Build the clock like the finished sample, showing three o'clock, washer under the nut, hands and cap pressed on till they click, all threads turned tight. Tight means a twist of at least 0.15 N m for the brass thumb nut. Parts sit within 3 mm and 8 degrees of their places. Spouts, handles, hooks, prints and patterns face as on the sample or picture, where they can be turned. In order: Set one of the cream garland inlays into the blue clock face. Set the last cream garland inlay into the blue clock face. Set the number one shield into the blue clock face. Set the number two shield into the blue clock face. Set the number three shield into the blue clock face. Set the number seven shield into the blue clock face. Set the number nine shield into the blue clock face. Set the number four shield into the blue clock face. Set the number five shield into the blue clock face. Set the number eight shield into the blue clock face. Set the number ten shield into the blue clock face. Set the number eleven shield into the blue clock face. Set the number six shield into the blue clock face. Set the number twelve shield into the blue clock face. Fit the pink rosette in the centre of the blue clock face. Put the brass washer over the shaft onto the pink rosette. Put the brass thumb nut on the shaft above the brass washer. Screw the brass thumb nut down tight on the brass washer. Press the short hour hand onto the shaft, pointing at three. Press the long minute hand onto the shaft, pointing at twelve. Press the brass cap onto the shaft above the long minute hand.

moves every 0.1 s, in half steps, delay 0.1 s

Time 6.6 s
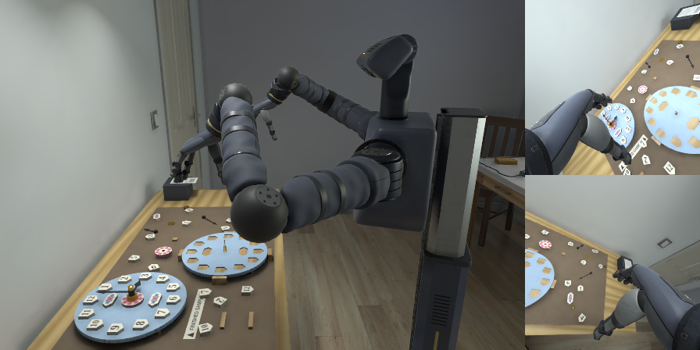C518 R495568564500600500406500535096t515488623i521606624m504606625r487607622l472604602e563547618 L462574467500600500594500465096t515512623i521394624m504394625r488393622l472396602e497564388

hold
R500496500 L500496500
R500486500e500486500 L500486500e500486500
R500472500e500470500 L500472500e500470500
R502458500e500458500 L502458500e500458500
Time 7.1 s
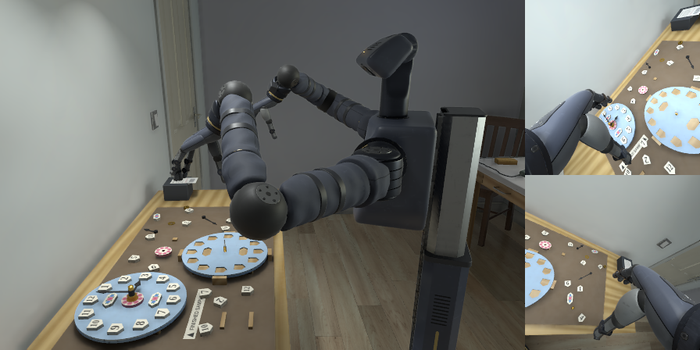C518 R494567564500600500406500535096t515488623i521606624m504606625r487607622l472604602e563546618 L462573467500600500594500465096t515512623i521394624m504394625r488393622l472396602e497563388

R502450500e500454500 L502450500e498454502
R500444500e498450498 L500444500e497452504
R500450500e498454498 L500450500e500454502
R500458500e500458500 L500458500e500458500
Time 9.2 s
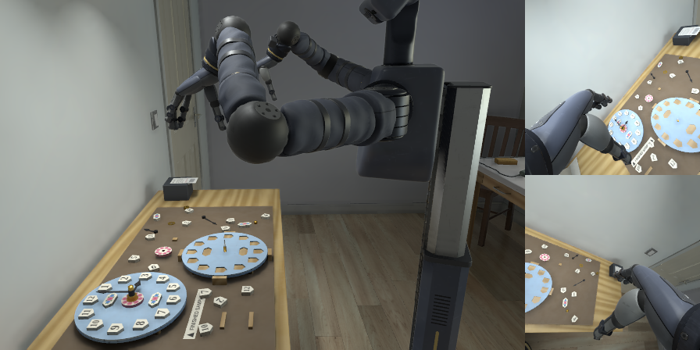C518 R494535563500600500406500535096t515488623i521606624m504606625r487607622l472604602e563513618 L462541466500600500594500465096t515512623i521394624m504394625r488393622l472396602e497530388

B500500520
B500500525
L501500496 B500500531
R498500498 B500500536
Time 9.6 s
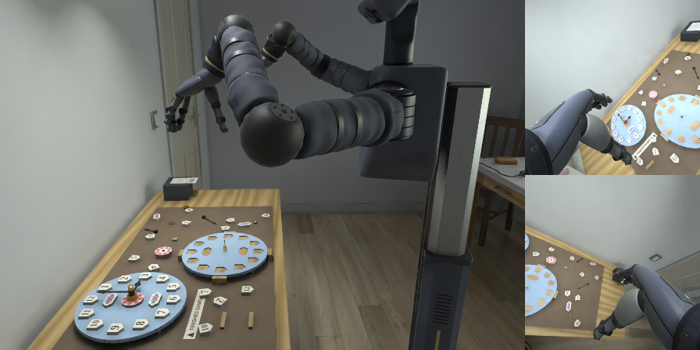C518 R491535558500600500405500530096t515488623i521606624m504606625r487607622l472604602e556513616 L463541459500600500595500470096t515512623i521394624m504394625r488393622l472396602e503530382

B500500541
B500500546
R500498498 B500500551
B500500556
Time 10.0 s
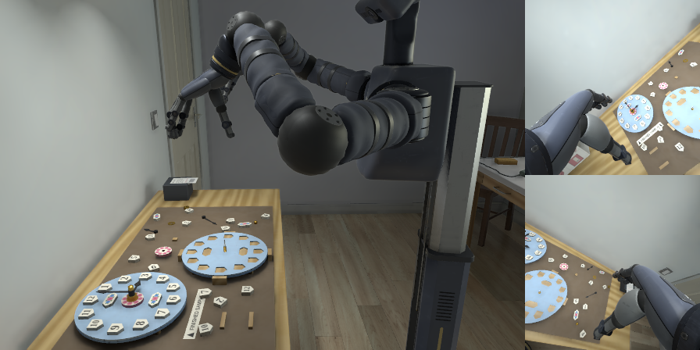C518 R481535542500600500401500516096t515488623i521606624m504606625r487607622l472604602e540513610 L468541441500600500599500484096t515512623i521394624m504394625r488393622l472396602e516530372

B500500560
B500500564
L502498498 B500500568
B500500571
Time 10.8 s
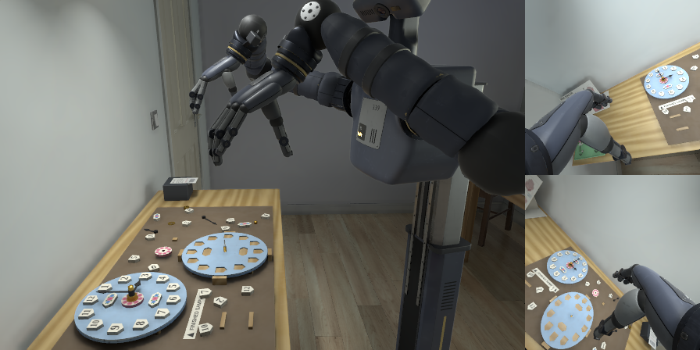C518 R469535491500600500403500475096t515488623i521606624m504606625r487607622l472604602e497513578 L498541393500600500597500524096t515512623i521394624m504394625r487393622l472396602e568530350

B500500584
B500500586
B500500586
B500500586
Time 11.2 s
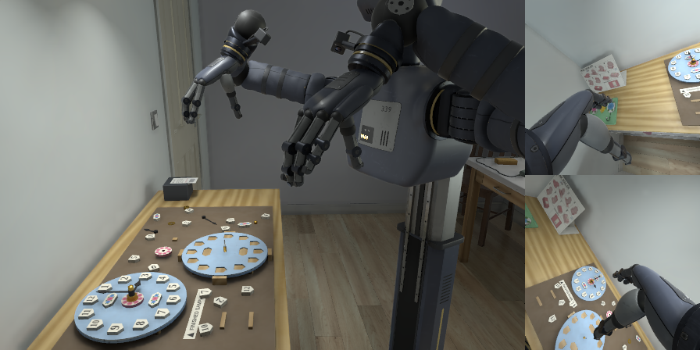C518 R472535459500600500412500452096t515488623i521606624m504606625r487607622l472604602e478513550 L525541371500600500588500548096t515512623i521394624m504394625r488393622l472396602e604530347

B500500587
B500500587
B500500586
B500500584
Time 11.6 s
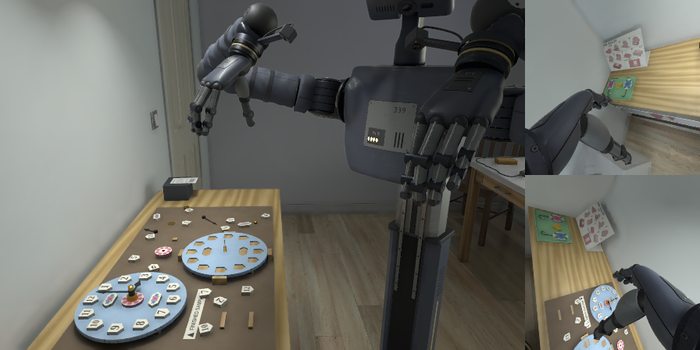C518 R484535428500600500428500431096t515488623i521606624m504606625r487607622l472604602e466513517 L557541357500600500572500569096t515512623i521394624m504394625r487393622l472396602e640530353

B500500583
B500500581
B500500579
B500500576
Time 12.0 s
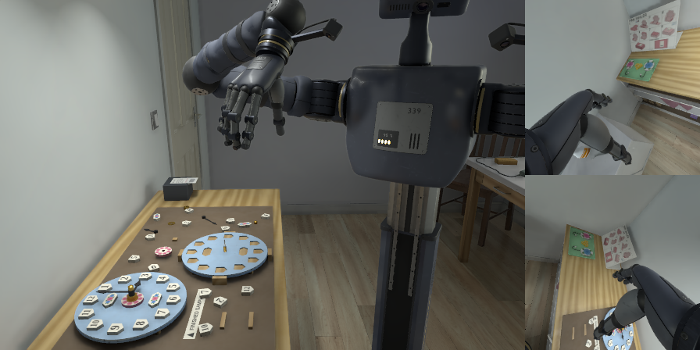C518 R502535402500600500447500415096t515488623i521606624m504606625r487607622l472604602e462513484 L591541351500600500553500585096t515512623i521394624m504394625r488393622l472396602e672530368

B500500573
B500500569
B500500566
B500500562
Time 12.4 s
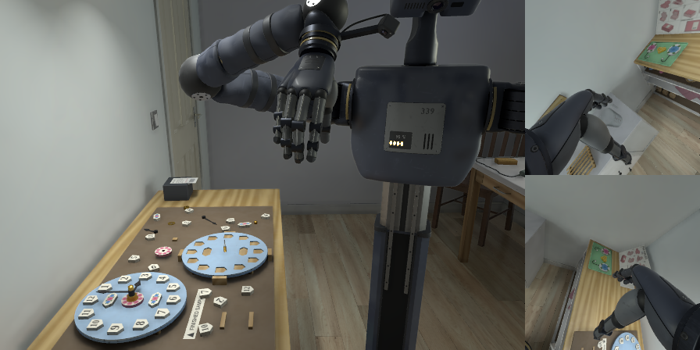C518 R523535384500600500466500406096t515488623i521606624m504606625r487607622l472604602e467513454 L620541353500600500534500594096t515512623i521394624m504394625r487393622l472396602e696530388

B500500558
B500500553
L498500502 B500500548
R498500502 B500500542
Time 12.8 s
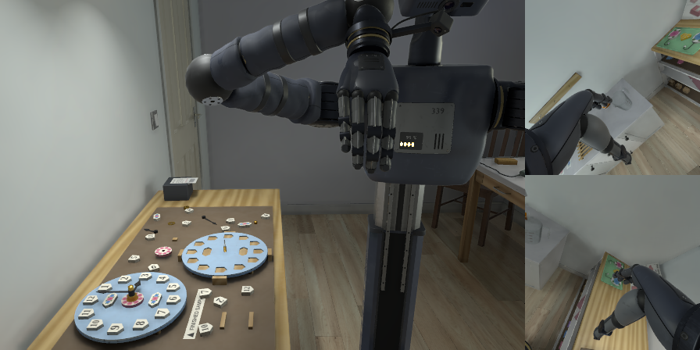C518 R541535373500600500483500401096t515488623i521606624m504606625r487607622l472604602e474513432 L643541359500600500517500599096t515512623i521394624m504394625r488393622l472396602e712530407

B500500537
B500500532
R498500500 L498498500 B500500527
B500500522
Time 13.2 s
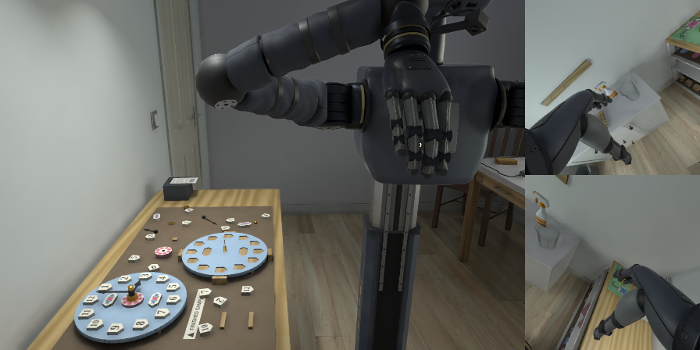C518 R554535368500600500494500400096t515488623i521606624m504606625r487607622l472604602e482513418 L656541365500600500506500600096t515512623i521394624m504394625r488393622l472396602e721530421

R498500500 B500500516
R496500501 L498500500 B500500509
B499500503
B492500501
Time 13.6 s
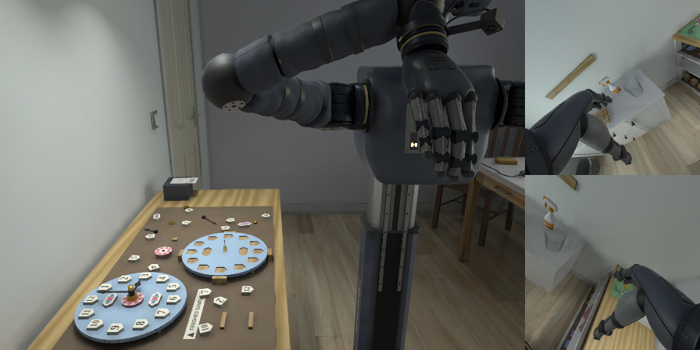C518 R558535366500600500498500400096t515488623i521606624m504606625r487607622l472604602e485513413 L661541367500600500502500600096t515512623i521394624m504394625r488393622l472396602e724530427

B480500500
R501496506 B465500500
B453500499
B444500500
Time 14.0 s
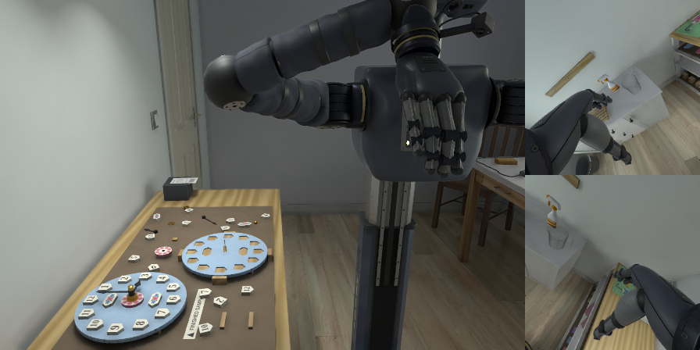C518 R559536375500600501498501400096t515488623i521606624m504606625r487607622l472604602e485513421 L661541376500600501502499600096t515512623i521394624m504394625r488393622l472396602e724530435

B440500500
B441500500
B445500500
B453500500
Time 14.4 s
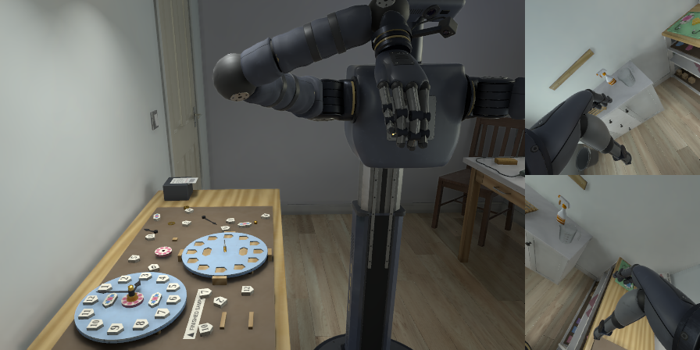C518 R559534403500600499498499400096t515488623i521606624m504606625r487607622l472604602e486513445 L662540404500600500502500600096t515512623i521394624m504394625r488393622l472396602e724530460

B464500500
B478500500
B492500499
B500500492
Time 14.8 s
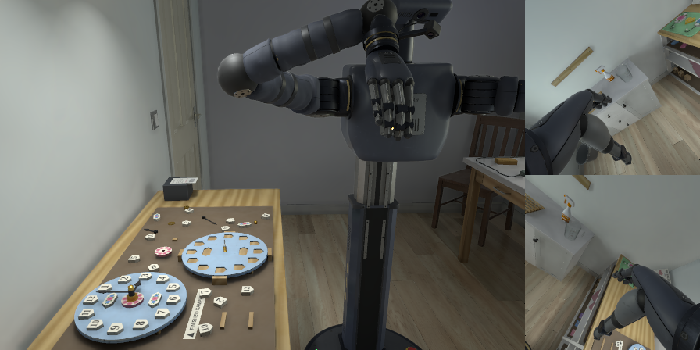C518 R560534417500600499498499400096t515488623i521606624m504606625r487607622l472604602e486513462 L662540418500600499502501600096t515512623i521394624m504394625r488393622l472396602e725530476

B502500480
L497502493 B501500467
R495498507 B500500455
L492494509 B499500445
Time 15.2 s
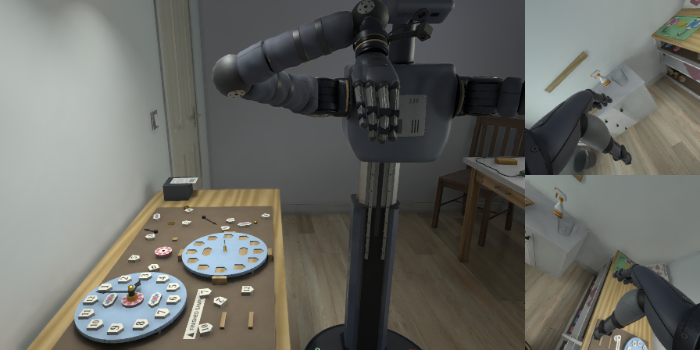C518 R552535417500600500491500400096t515488623i521606624m504606625r487607622l472604602e482513467 L654541411500600500509500600096t515512623i521394624m504394625r487393622l472396602e721530469

R495498505 B499500437
B500500431
R499502496 B500500426
L498502498 B500500423
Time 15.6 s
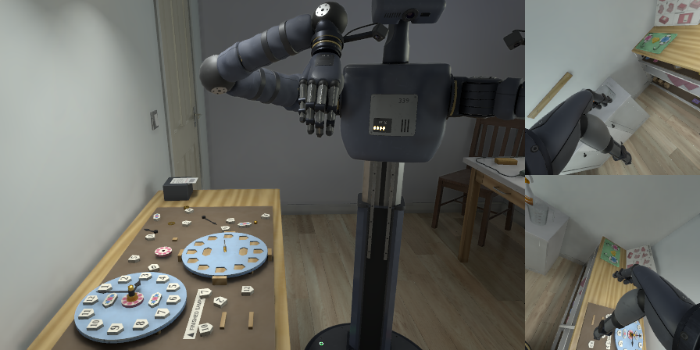C518 R529535429500600500472500404096t515488623i521606624m504606625r487607622l472604602e472513490 L628540404500600500528500596096t515512623i521394624m504394625r488393622l472396602e707530448

B500500422
B500500424
B500500427
B500500433
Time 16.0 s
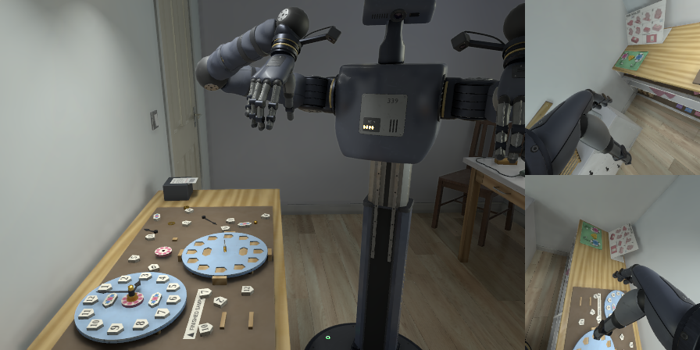C518 R506535448500600500451500413096t515488623i521606624m504606625r487607622l472604602e464513520 L596540400500600500550500587096t515512623i521394624m504394625r488393622l472396602e683530425

B500500440
L502500498 B500500449
B500500459
R502500500 L504500501 B500500471
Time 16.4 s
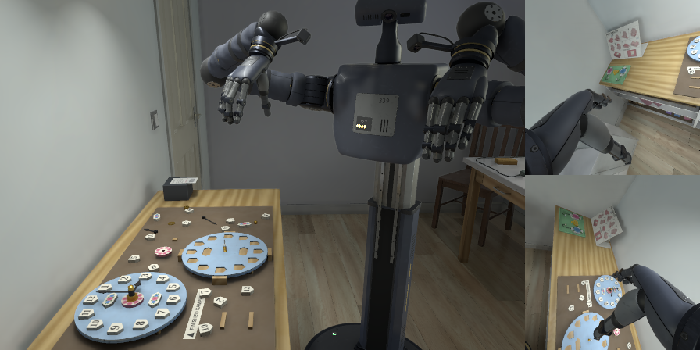C518 R492535465500600500436500423096t515488623i521606624m504606625r487607622l472604602e463513545 L573541402500600500564500577096t515512623i521394624m504394625r488393622l472396602e661530411

R504500499 L504500499 B500500484
R505500497 L507500497
L505500497
hold
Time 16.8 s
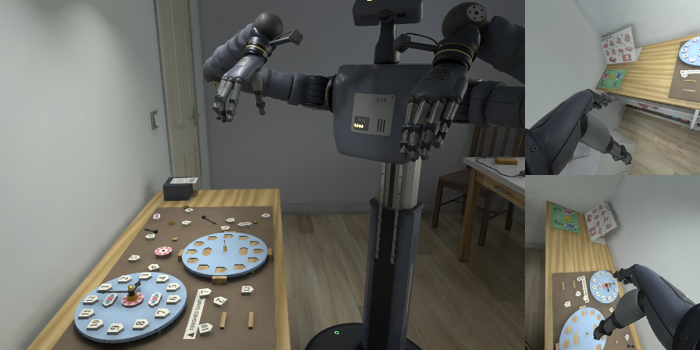C518 R489535470500600500433500426096t515488623i521606624m504606625r487607622l472604602e464513553 L568540404500600500567500574096t515512623i521394624m504394625r487393622l472396602e654530408

hold
hold
hold
Ri499500500m500496500
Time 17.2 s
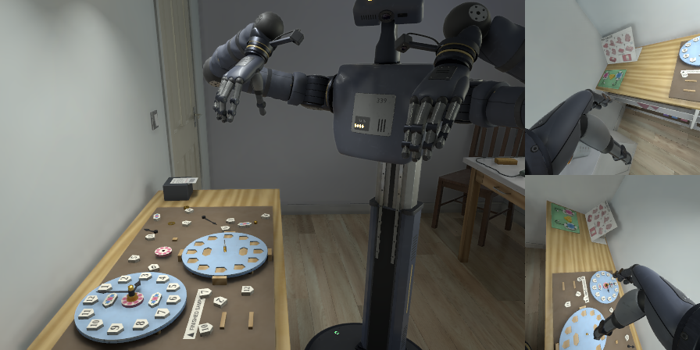C518 R489535469500600500433500426096t515488623i521606624m504606625r487607622l472604602e464513552 L568541403500600500567500574096t515512623i521394624m504394625r487393622l472396602e655530408

Ri497500500m500476497r500484501l500495502
Ri496500500m501449480r500456492l502471507
Ri495500500m502445456r502438465l506442491
Rm502465456r503452448l507441463
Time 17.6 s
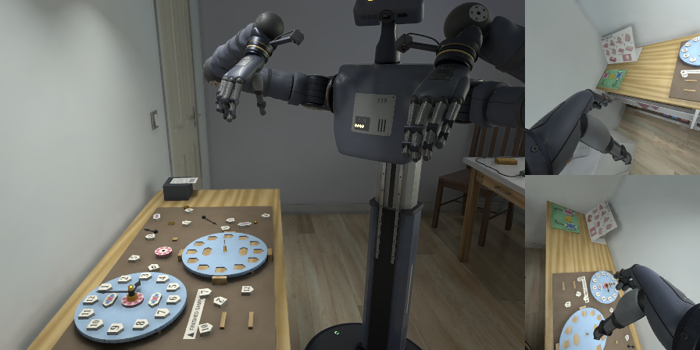C518 R490535469500600500433500426083t515488623i518605624m505567615r487575619l473586608e464513552 L568541403500600500567500574096t515512623i521394624m504394625r488393622l472396602e655530408

Rm501487473r503478457l505466455
Rl501493468
Rm500499495r500500495l500501489
Rr500500496l501500495
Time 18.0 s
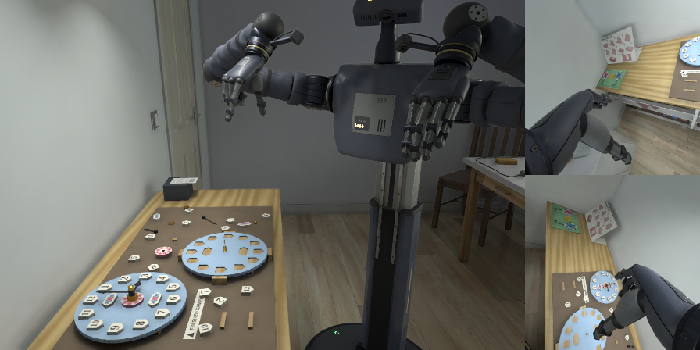C518 R490535469500600500433500426072t515488623i515605624m506544578r491540570l478539564e464513552 L568541403500600500567500574096t515512623i521394624m504394625r488393622l472396602e655530408

R500502500t500507502i500487502l500500496
R500504500t500512501i500483498r500500497l500500497
R500504500t500511501i500485496
Rt500510499i500488487
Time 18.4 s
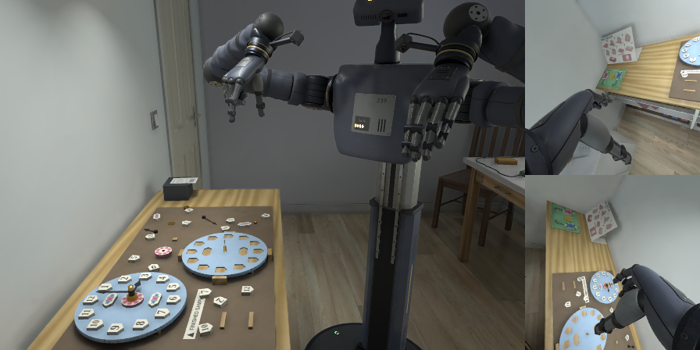C518 R490535469500600500433500426055t515497625i515590624m506544575r490540566l479539560e464513552 L568541403500600500567500574096t515512623i521394624m504394625r488393622l472396602e654530408

Rt500509495i501488485
Rt500511488i501489488
Rt500512483i501490494
Rt500510487i500498499
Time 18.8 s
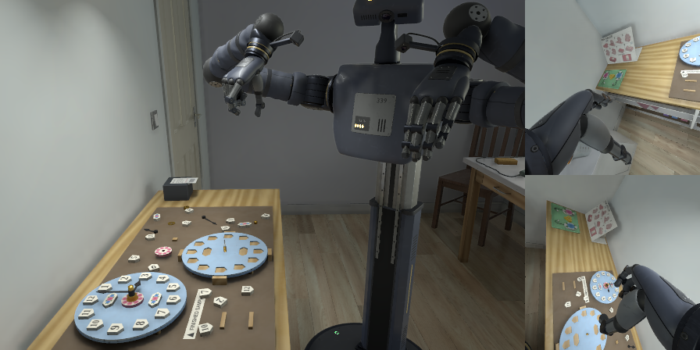C518 R490536469500600500433500426035t516510617i516576608m506544575r490540566l479539560e464514552 L568541403500600500567500574096t515512623i521394624m504394625r488393622l472396602e654530408

R500504500500500498500t501511493i501495500
R502508500499504492500t500502500i501497499m500500499
R502516498497508481500t501509498i502487496m500500497r500501498l500500498
R503524496495510471500t501503499i500499500m500499500r499500500l501500500
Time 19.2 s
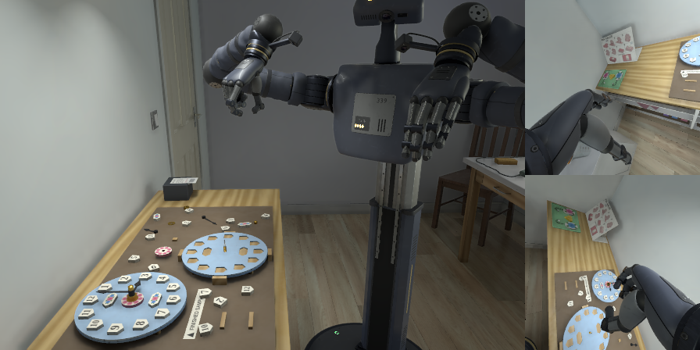C518 R490537469505600499432503427022t516520608i517570607m506544574r490540566l479539559e464514553 L568541403500600500567500574096t515512623i521394624m504394625r488393622l472396602e654530408

R505530495495514461500m500500501l500500501
R507534493494522452500t500501500r500500501l500500501
R507536493494528442500
R505538493495534434500e494540534
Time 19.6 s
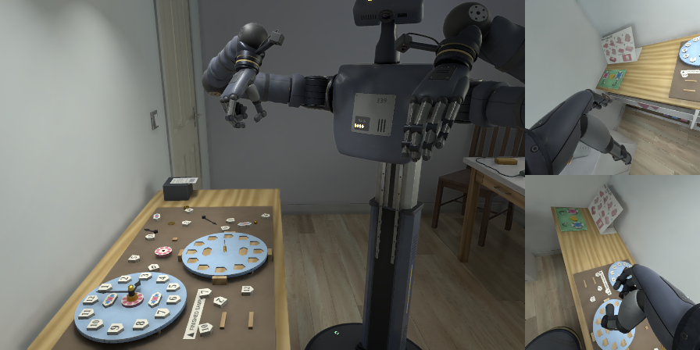C518 R493543468535593492427522436017t517524607i517569607m506544574r490540566l479539560e462521556 L568541403500600500567500574096t515512623i521394624m504394625r488393622l472396602e655530408

R499536492495540424500
R491532492496550418500t500499500
R481526493499558411500
R467524492502564405500
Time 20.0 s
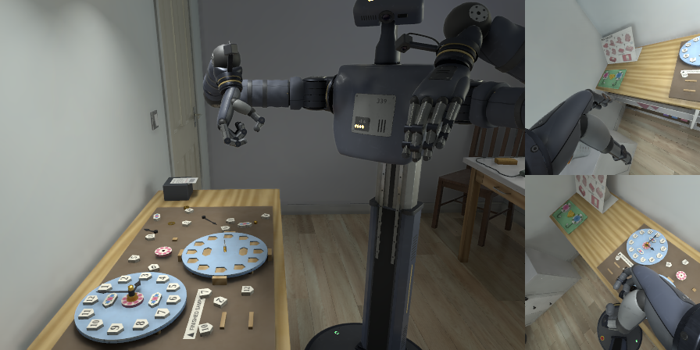C518 R493549465574560470433562458017t517524607i517570608m506544574r490540566l479539560e461531564 L568541403500600500567500574096t515512623i521394624m504394625r488393622l472396602e654531408

R446522493503572401500
R423524499508578396500
R397526507510584392500
R375534519511590390500e522534571
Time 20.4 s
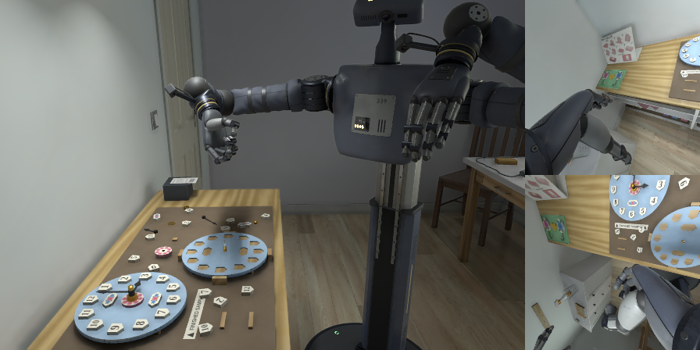C518 R480552462569502428482597486018t517524607i517570608m506544574r490540566l479539560e463542577 L568541403500600500567500574096t515512623i521394624m504394625r487393622l472396602e654531408

R354540534509594388500e526528571
R339548550507596388500e527518567
R331550565501596387500e526508561
R326552580495598388500e525502555
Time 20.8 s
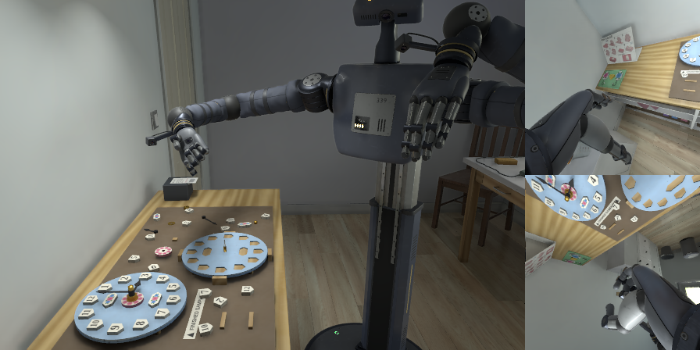C518 R444561470494478403553582478018t517524607i517570608m506544574r490540566l479539560e469547592 L568541403500600500567500574096t515512623i521394624m504394625r488393622l472396602e655530408

R327556596486602390500e524500549
R335562612480604393500e522500540
R351568625475602398500e519496534
R374574635471600406500e516498527
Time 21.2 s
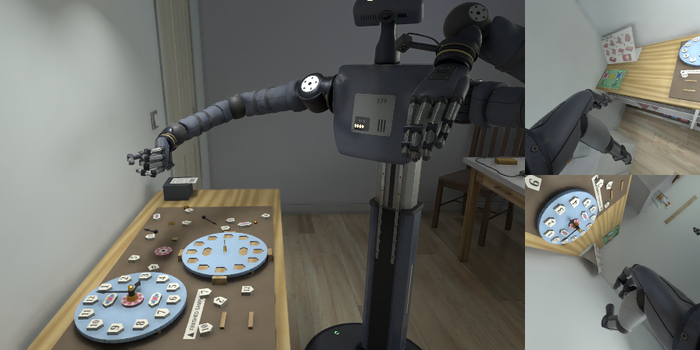C518 R405574494420506440560523423018t517524607i517570608m506544574r490540566l479539560e474548602 L568540403500600500567500574096t515512623i521394624m504394625r488393622l472396602e654531408

R399580641468598413500
R423584643469596422500
R448586641472592428500
R469582637473588434500
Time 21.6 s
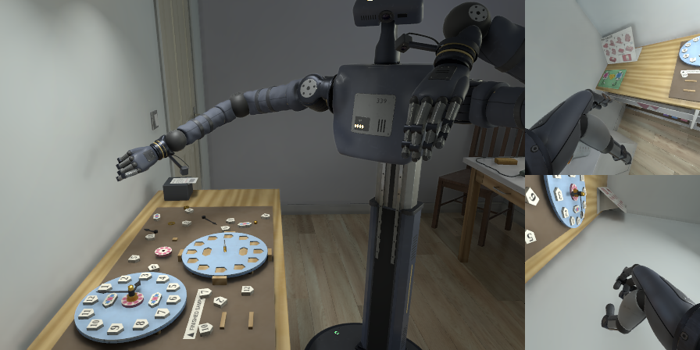C518 R384594528416554496493482402018t517524607i517570608m506544574r490540566l479539560e477547608 L568541403500600500567500574096t515512623i521394624m504394625r488393622l472396602e654531408

R488576628475584443500e508498512
R504570618478578450500e512500514
R519562605481572456500
R523552589486564463500
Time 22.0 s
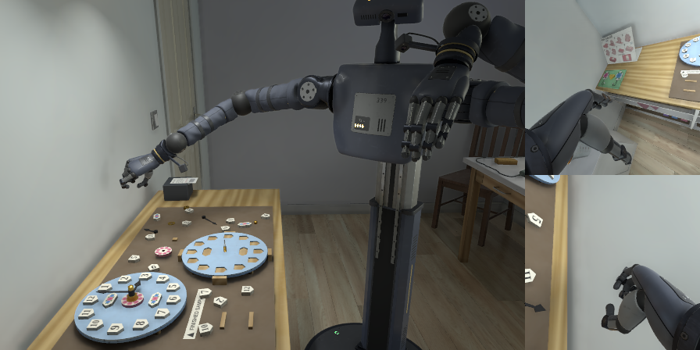C518 R384612556452585524431481430018t517524607i517570608m506544574r490540566l479539560e479545611 L568541403500600500567500574096t515512623i521394624m504394625r488393622l472396602e655530408

R528542574489556470500
R528534562490546474500e505498507
R524524549493538479500
R520520536496530485500
